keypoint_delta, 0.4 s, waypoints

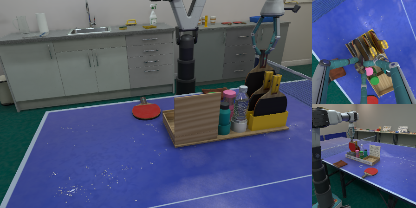R 451 251 964, 0 100 0, -74 0 -67, 20, tips 0 -24 198, 3 2 194, -20 11 199. Base. Camera 576, -2 44 90, 100 4 0

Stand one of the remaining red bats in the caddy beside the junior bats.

R494512501488500490511500510t499524493i496496497m527472485
